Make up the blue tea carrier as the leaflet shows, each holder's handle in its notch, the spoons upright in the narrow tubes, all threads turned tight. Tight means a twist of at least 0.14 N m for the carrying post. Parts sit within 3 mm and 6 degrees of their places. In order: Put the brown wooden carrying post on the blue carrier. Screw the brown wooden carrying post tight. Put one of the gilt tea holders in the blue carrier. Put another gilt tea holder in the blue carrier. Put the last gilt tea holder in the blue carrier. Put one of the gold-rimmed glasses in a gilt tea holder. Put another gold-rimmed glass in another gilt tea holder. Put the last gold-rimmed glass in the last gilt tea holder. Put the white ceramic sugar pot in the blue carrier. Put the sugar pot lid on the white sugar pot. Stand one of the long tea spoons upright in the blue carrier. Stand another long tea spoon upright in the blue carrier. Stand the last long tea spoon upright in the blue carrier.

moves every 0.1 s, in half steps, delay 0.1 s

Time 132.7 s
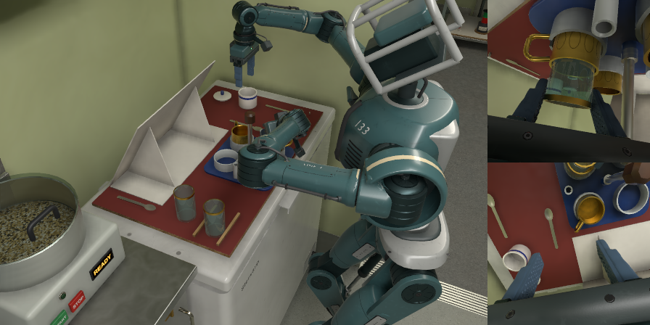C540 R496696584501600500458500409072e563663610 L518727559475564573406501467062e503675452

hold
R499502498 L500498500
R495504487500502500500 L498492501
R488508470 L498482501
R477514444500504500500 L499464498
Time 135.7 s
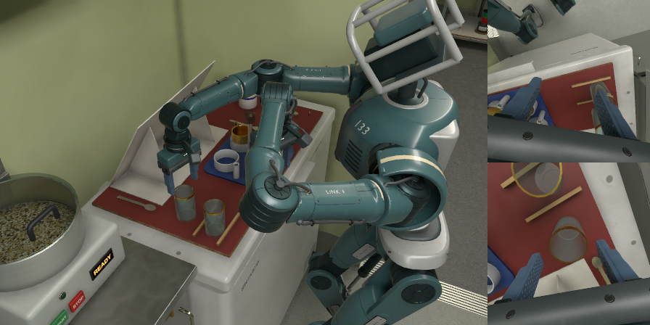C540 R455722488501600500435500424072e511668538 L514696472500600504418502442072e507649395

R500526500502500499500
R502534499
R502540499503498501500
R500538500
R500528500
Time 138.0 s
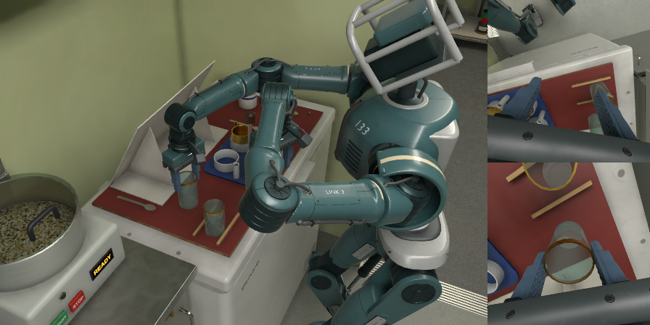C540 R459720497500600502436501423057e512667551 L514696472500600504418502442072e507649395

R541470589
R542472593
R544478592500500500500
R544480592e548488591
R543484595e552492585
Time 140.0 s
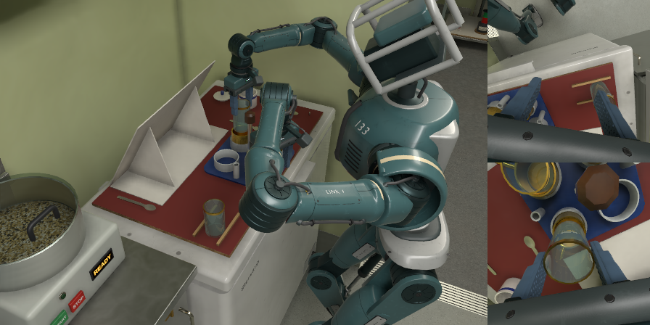C540 R493714569500600501436501423057e556667608 L514696472499600504418502442072e507649395

R499508498 L468522500505494507500
R500510500 L444538499508488510500
R500512500e503496501 L422552499512484514500
R500520500 L409562500516482517500
R500528500 L405564500516482517500
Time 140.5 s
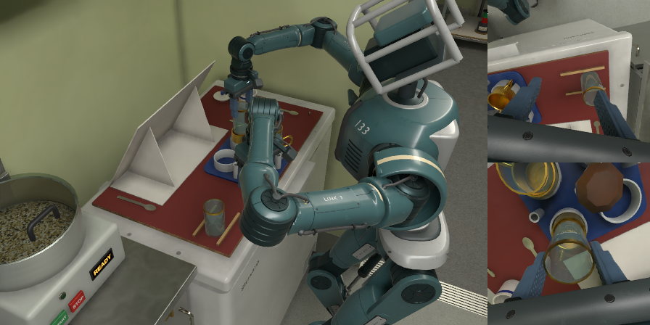C540 R493717569500600501436501423057e557667608 L498707473488599512425500434072e507657391

R502534499 L406562502518482517500e503536481
R500534500 L412558501518484517500
R500534500 L435542499512488513500
R500532500 L459528499507492508500
R501524502 L479512502504494505500
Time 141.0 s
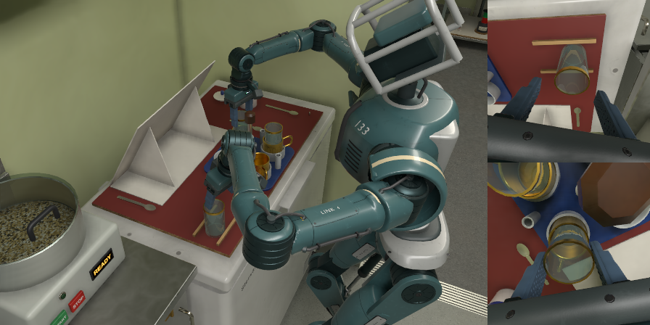C540 R493726569501600501436501423057e557670608 L478720473476595522434500425072e508665387

R501512502
R500504500
R502502499499500498511
hold
R500500500500500500500
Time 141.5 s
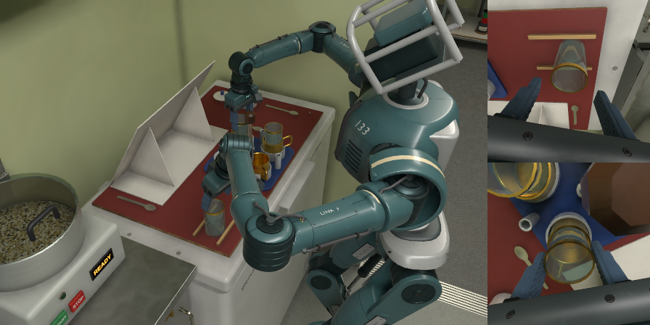C540 R493728569501600501436502423068e556671608 L477720473474594522435500424072e507665387

hold
hold
R500492500
R500482500500500500516
R500464500
R499450503
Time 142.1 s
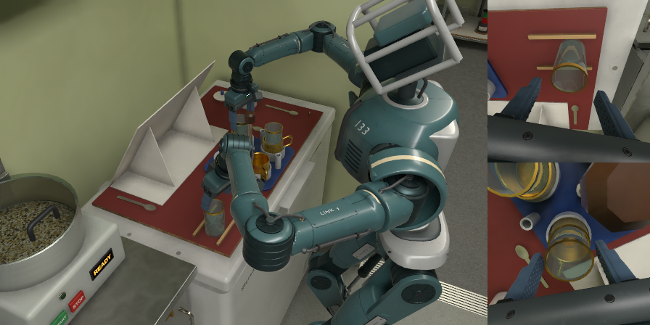C540 R493726569501600501436501423078e557670609 L477720473474594522435500424072e507665387

R501450519500496500500
R503464540500492500500
R504488569500484500500
R505512593500478500500e543498515
R508524609502476499500
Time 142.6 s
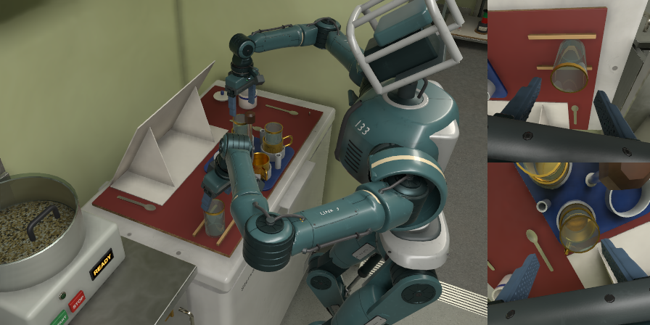C540 R494717580501600501443501418084e563668611 L477720473474594522435500424072e507665387

R507524612502476499500
R508526611502474499500
R509528613501474502500
R507528614501474502500
R507528612502474499500
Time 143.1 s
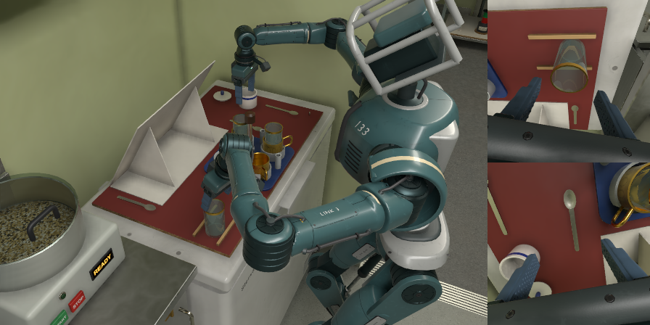C540 R496724609500600500463500407084e571671613 L477720473474594522435500424072e508665387

R507526607502476499500
R508524600502478499500
R507518575502482499500
R502510547502488499500
R499504520
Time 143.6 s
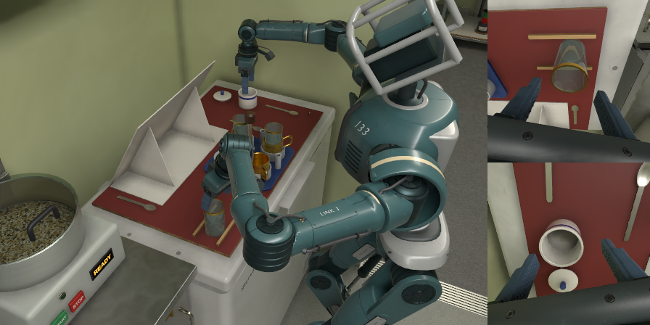C540 R498730634501600500481500402084e570673613 L478720473474594522435500424072e508665387

R500502504501498502500
R500500500e503494503
Re501494502 L500500500
hold
hold
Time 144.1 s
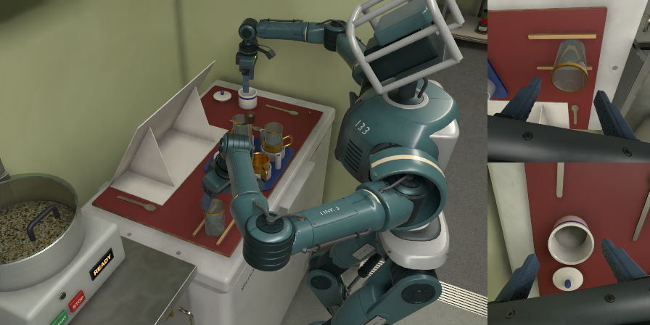C540 R498731635500600501483501401084e570672613 L477720473474594522435500424072e507665387

L498506501
L498514501
L495528504502500499500
L493538505
L493542505
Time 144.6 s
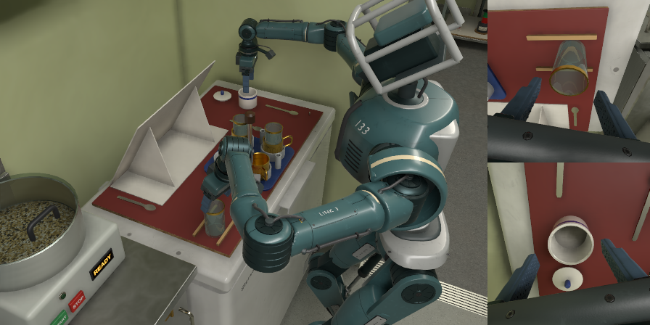C540 R498730635500600501483501401084e570672613 L476726474475594523435501424072e507668388

L493540505501502502500
L495530504
L497520503
L498510501
hold
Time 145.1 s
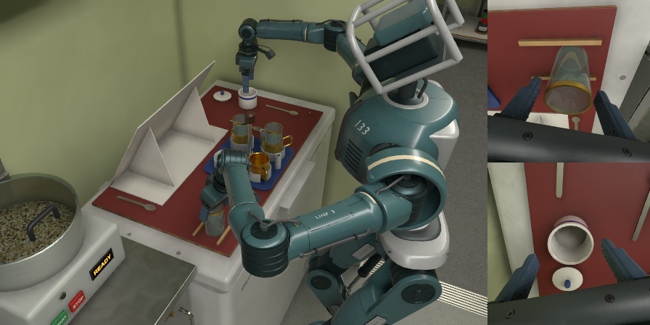C540 R498730635500600501483501401084e570672613 L475732475474594523435501424072e506672389

hold
L501498502500500500478
hold
hold
hold
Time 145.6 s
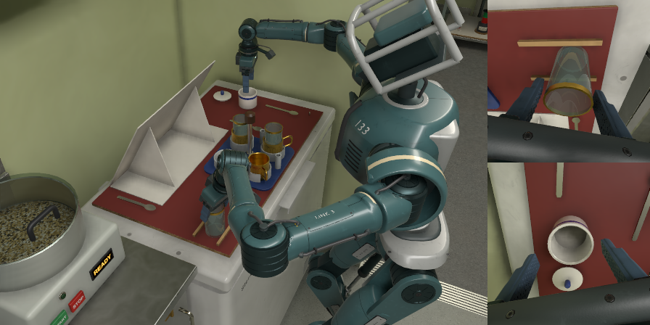C540 R498731635500600501483501401084e570672613 L475733475474594523435501424057e506672389

hold
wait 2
L500492500
L501482502
L508464514
L514450529500502500500
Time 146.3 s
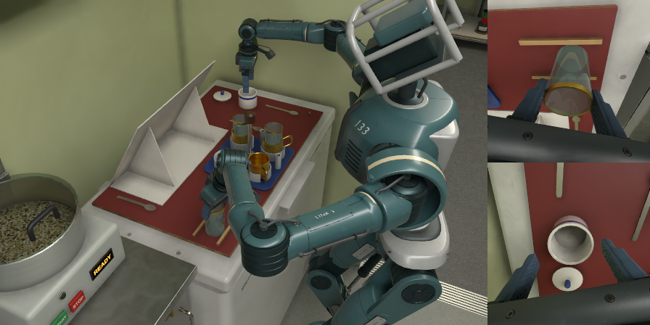C540 R498731635500600501483501401084e570672613 L476730475474594523435501424057e506670390

L524438549500506500500
L530434563500508500500
L536438572500510500500
L537446576502510499500
L541452580502510499500
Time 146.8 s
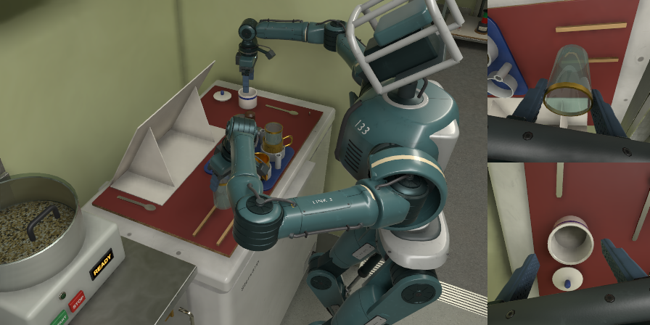C540 R498731635500600501483501401084e570672613 L483714490476594525430501429057e502662403

L543462584500510500500
L545472590501512502500e492474585
L545486590501512502500
L545498590502512499500
L545510590502512499500
